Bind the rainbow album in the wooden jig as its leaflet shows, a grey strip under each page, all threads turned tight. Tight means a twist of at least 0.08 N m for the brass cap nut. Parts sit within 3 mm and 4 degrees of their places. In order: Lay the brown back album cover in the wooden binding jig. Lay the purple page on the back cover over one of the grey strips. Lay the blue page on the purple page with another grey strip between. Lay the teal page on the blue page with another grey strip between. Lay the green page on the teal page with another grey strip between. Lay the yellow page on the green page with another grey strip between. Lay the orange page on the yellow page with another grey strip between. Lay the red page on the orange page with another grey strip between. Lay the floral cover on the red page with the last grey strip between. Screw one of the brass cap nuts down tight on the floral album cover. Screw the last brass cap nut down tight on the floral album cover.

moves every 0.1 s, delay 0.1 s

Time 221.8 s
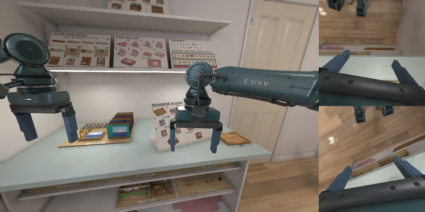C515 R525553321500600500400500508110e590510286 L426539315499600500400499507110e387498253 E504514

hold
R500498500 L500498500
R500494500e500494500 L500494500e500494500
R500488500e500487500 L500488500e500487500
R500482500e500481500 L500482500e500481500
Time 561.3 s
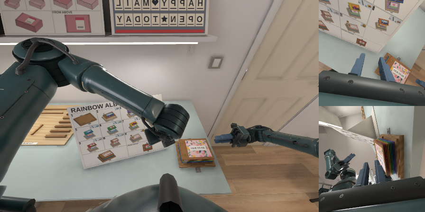C539 R569613325401514495514599500016e622556270 L496587317489589545589489545036e430517311 E504539

R497460469500501507500 L457465511499482496500
R496459466500500508500 L458465511499482496500e454487479
R496464469500500508500 L457468511499483496500e455491477
R498473476500500506500 L455473512499483496500e457495475
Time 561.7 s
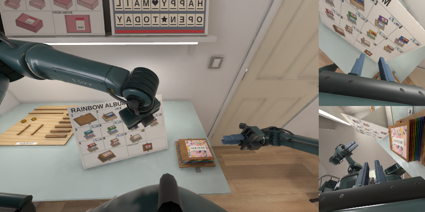C539 R568599314400505496505600500016e629550258 L480573321484591540575485564036e414513306 E504539

R499484486500500504500 L453481513499482496500
R499493493 L451487514499482496500
R499498498 L449493514499482496500
R500499500 L447497514499482496500
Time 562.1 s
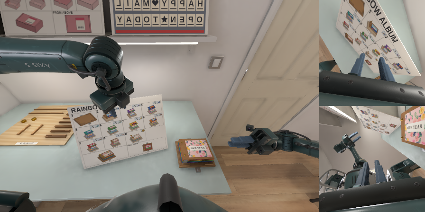C539 R567591307400499497499600500016e632547249 L457564327481593533552481583036e392515292 E504539

L446500514499482495500
L446501515498482495500
L446501515498482496500e477512474
L447501515499483496500
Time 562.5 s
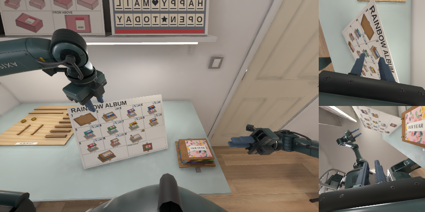C539 R567590307400499497499600500016e632547249 L434564334480595525526480594036e380522280 E504539

L448500515500483496500
L447501515499482496500
L447500515499482496500
L447501515499482496500
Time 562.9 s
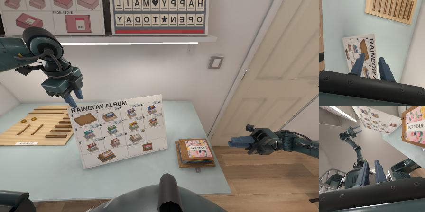C539 R567590307400499497499600500016e632547249 L411564340481596518500481598036e374527272 E504539

L450505514499482496500
L454510513499482496500
L460519512499483496500e499503499
L465529510499483496500
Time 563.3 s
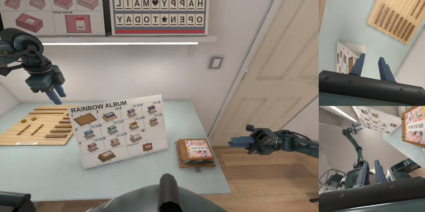C539 R567591307400499497499600500016e632547249 L390567346484598512473484595036e373529271 E504539

L472539508499482496500
L477547506499482496500
L480551505499482496500
L481551505499482496500
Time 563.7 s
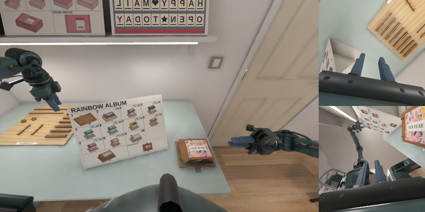C539 R567590307400499497499600500016e632547249 L378584349488599506448489585036e373534272 E504539

L481551506500482496500
L481552506500482495500
L481552505499483495500
L481551505499483496500e510513519
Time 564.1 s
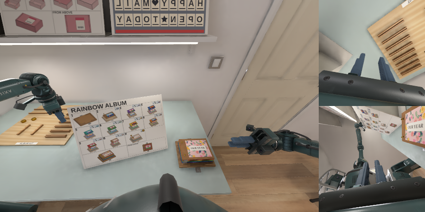C539 R567590307400499497499600500016e632547249 L369607351494600502427494568036e375540277 E504539

L484545506499485497500e513516520
L487536505500487497500e512516517
L492524503500492498500e509512512
L495513502500496499500e506507507
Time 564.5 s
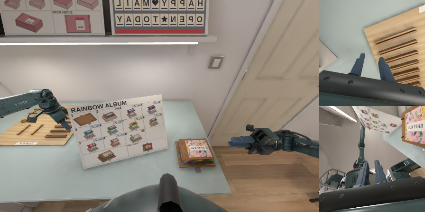C539 R567591307400499497499600500016e632547249 L363625353500600500414500552036e380546284 E504539

hold
hold
L500499500
hold
